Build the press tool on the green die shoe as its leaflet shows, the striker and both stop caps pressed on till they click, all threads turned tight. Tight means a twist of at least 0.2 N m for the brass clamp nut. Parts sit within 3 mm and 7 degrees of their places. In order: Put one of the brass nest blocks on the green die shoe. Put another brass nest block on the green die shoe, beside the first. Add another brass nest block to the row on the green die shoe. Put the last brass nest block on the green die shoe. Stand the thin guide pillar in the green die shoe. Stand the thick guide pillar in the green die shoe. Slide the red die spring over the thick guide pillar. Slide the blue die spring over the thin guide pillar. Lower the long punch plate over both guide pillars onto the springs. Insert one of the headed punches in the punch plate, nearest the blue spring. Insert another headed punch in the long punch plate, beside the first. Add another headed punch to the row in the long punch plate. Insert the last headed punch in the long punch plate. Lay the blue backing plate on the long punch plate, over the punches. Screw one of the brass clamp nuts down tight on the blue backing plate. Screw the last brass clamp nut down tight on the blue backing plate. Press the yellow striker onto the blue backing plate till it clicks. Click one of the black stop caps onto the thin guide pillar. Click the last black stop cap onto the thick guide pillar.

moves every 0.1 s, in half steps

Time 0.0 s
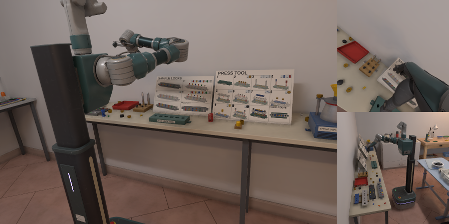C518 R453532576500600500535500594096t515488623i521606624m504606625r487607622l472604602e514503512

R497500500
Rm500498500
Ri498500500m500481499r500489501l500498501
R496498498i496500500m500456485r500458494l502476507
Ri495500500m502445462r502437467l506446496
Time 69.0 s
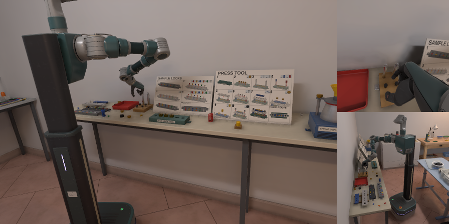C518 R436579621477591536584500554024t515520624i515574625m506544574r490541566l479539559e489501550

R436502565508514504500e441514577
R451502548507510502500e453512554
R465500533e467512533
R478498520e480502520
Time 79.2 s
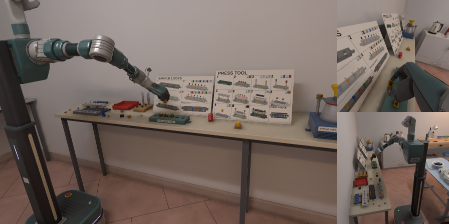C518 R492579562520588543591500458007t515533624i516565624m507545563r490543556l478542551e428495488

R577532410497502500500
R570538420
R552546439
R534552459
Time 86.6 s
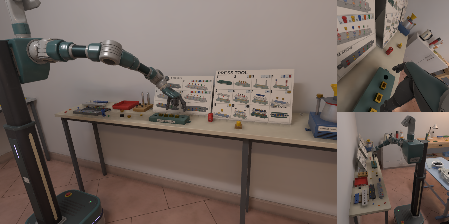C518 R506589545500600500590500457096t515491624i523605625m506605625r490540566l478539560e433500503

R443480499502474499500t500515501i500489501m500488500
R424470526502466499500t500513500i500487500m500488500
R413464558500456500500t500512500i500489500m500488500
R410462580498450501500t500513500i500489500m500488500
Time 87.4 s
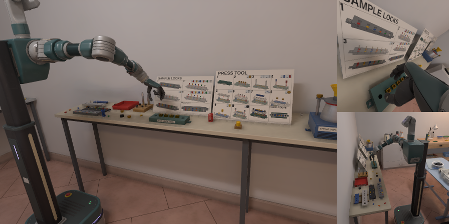C518 R475576571500600500598500521046t515517624i523577626m506578625r490540566l478539560e429495491

R424468605500442500500t500498500i500499500m501500500
R427468608500442500500t500503500i500497500m500497500l501500499
R428470609500444500500t500501500l501500500
R432472608501444502500t500503500e516502553
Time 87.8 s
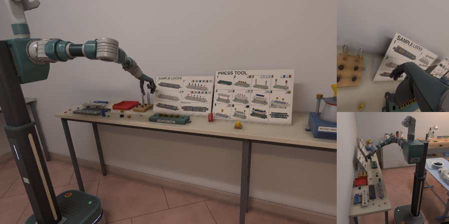C518 R460570593501600500582500557041t515518624i523574626m506575625r490540566l479539559e431496497

R434476610501446502500t500507499i500496499m500496499r500500498l500500499e516500563
R439478614501448502500t500501500i501500500m500499500r500500501l500499500
R443484615500452500500i500501500m500501500r500500501
R450488615500458500500r500500501l500500501
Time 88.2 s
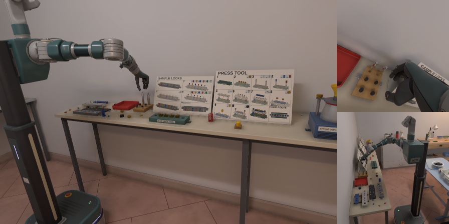C518 R449566616500600500557500582039t515520624i524574625m506574625r490540566l479539559e434497512

R461498606500464500500m500501500
R473506595502472499500
R488514575502484499500
R497520555
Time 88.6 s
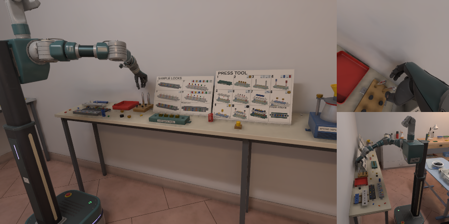C518 R445568634500600500542500591040t515520624i523574625m506575625r490540566l479539560e434499529

R502524529
R499522508
R498514497
hold
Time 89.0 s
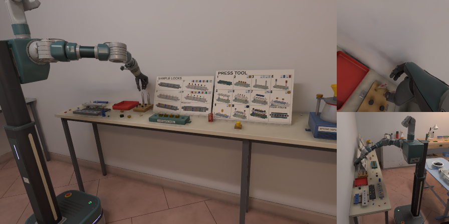C518 R445572636500600500543500590040t515520624i523574625m506575625r490540566l479539560e434501534

R497498500
hold
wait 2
R498506501t500503500i500498500m500497500
R498516504t500505500i500495500m500495500
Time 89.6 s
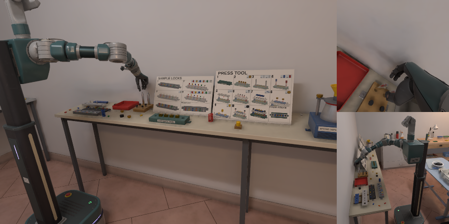C518 R445573637501600500543500590037t515521624i523573625m506573625r490540566l479539560e434501534

R499526506t500505500m500495500
R498528504t500505500i500495500m500495500
R498530501t500504500i500495500m500495500
R496528498t500504500i500495500m500495500
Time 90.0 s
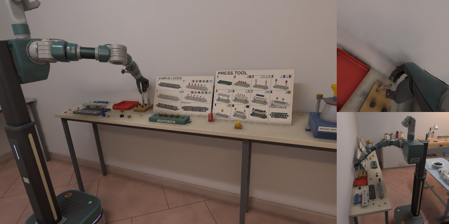C518 R446578638500600500543500590026t515526624i523568625m506567625r490540566l479539560e433504536

R496522498t500504500i500495500m500495500
R496516498t500504500i500495500m500495500
R497508500t500504500i500495500m500495500
Rt499504500i500495500m500495500
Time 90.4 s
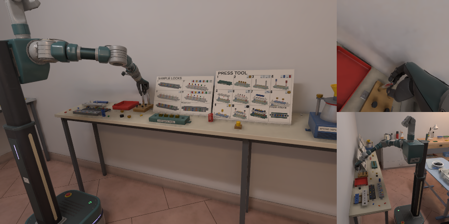C518 R446582638500600500543500590014t516531625i523561625m506560625r490540566l479539560e433505537

Rt499505500i500495500m500495500
Rt500505500i500495500m500495500
Rt500501500i500498500m500499500
Rt501508497i499497498m500497498r500500499l500500499
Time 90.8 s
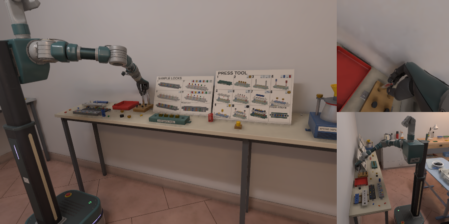C518 R446582638501600500543500590010t515532625i524558626m506557626r490540566l479539560e433505537

Rt501515495i499494498m500495497r500500497l500500497
Rt502519493i499492497m500492496l501500497
Rt502517494r500500497
Rt502517494i498491496m499491496r500500497l501501498
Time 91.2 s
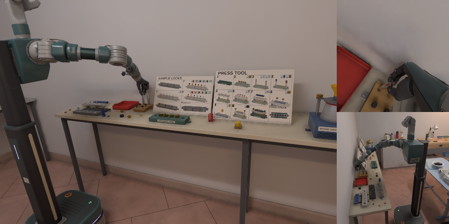C518 R446582638501600500543500590007t515535624i524558626m507557625r490540563l479539557e432505537

Rl501500498
Rr500500497l500500498
Rm500493497r500500497l500500498
R496496498
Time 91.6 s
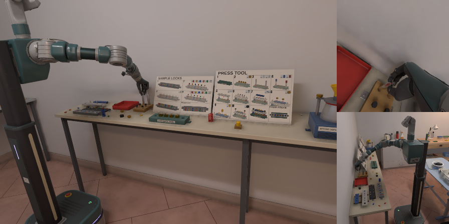C518 R446582638501600500543500590007t515535624i524558625m506556625r490540559l479540554e433505537

Ri498490497r500501497l500501498
hold
hold
R496482498r499501499l500501499
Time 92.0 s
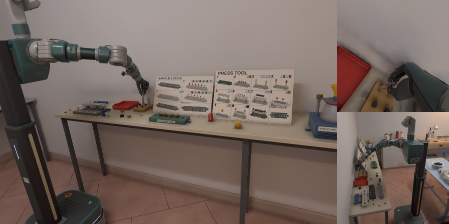C518 R445582638501600500543500590007t515535624i524558626m506556625r490541557l479541552e433505537

R496464498
R494442499e504474489
R489432496r500502499l500501499e505470491
R469424486
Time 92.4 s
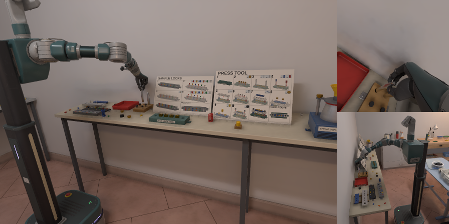C518 R444571637501600500543499590007t515535624i524558626m506556625r490542556l478542551e433501535

R450426475
R439438471
R442458471
R454476477
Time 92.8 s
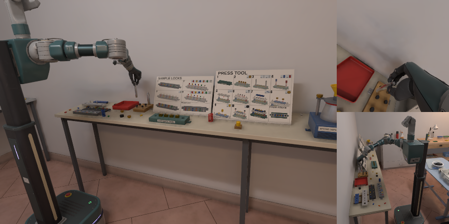C518 R434560632501600500543499590007t515535624i524558626m506556625r490543556l478542551e435497528

R469486486
R484492492
hold
R496498498501500502500
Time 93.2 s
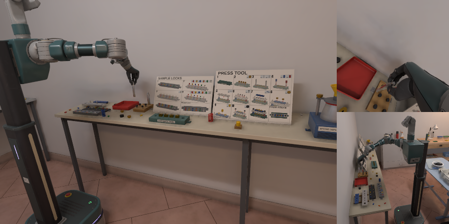C518 R431559630501600500543500590007t515535624i524558626m506556625r490543556l478542551e435496527

hold
hold
hold
B499499500
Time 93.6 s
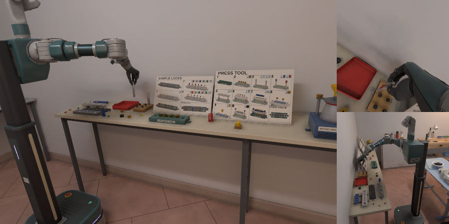C518 R431559630500600501543499590007t515535624i524558626m506556625r490543556l478542551e435496526

B498494500
B495487500
B492480500
B489473500
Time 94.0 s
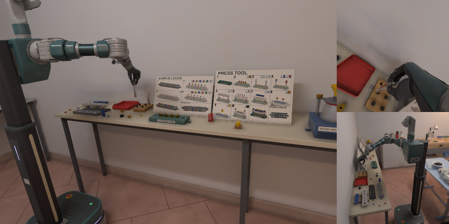C518 R435559626500600500543500590007t515535624i524558626m506556625r490543556l478542551e438496523

B487467500
B485462500
B483458500
B482454500
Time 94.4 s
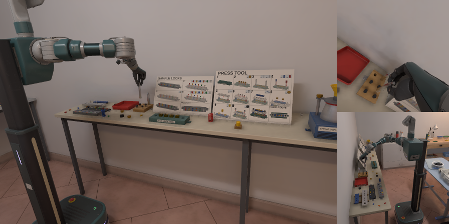C518 R446559614500600501543500590007t515535624i524558626m506556625r490543556l478542551e449496511

Ri497489496 B481451500
B480449500
B479448500
B479448500
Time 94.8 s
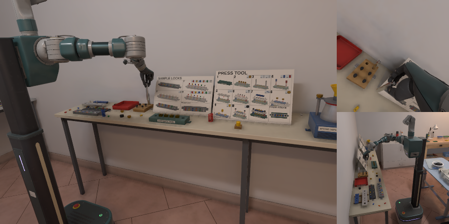C518 R462559597500600501543500590007t515535624i524558626m506556625r490543556l478542551e464496496

B479449500
B480451500
B482454500
B483458500
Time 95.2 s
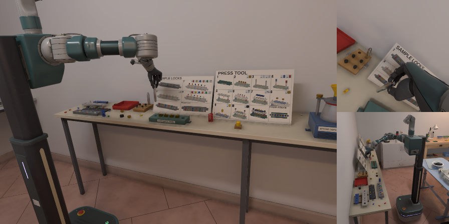C518 R476559582500600501543499590007t515535624i524558626m506556625r490543556l478542551e478496480

B485462500
B487467500
B490473500
B492480500
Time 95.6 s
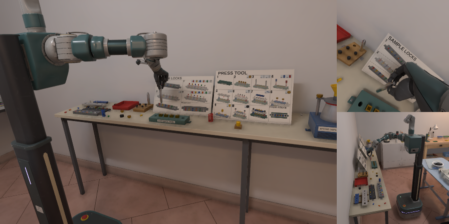C518 R485559573500600501543499590007t515535624i524558626m506556625r490543556l478542551e488496469

B495487500
hold
hold
Rt501516495
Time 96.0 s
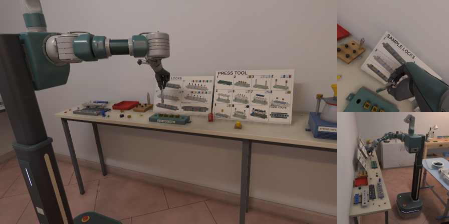C518 R487559571500600501543500590007t515535624i524558626m506556625r490543556l478542551e491496467

hold
hold
R485502487
R464512477
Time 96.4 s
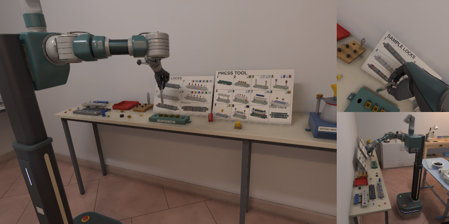C518 R485560569500600501543499590007t515535624i524558626m506556625r490543556l478542551e491496466

R443528466
R436544461
R449554467
R467558477
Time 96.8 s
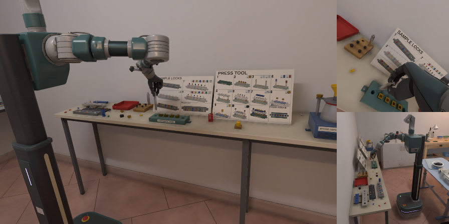C518 R475569563500600501543499590007t515535624i524557626m506556625r490543556l478542551e491499463

R484548489
R492534496
R497516500
hold
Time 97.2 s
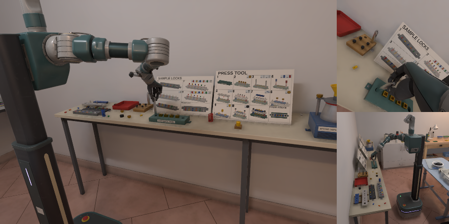C518 R474575562500600500543500590007t515535624i524557626m506556625r490543556l478542551e490502464

hold
R497496500
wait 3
R497498500
R498498501
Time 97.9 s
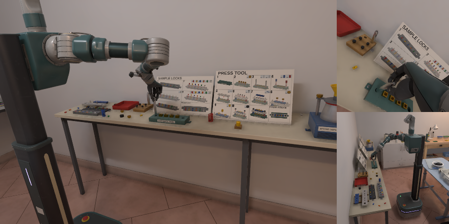C518 R474575562500600501543500590007t515535624i524557626m506556625r490543556l478542551e490502464

hold
hold
hold
R496498498
R493498498503500498500
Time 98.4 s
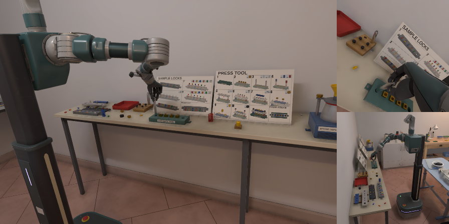C518 R474575562500600501543499590007t515535624i524557626m506556625r490543556l478542551e490502464

hold
R495502496
R496504498
R496506498
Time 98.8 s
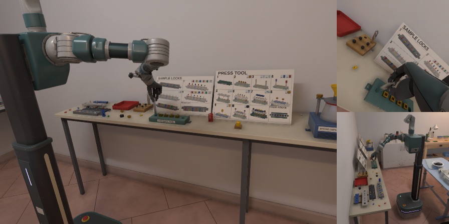C518 R474576562501600502543498590007t515535624i524557626m506556625r490543556l478542551e490503464

R497506500
R497506500
R497508500
R497508500
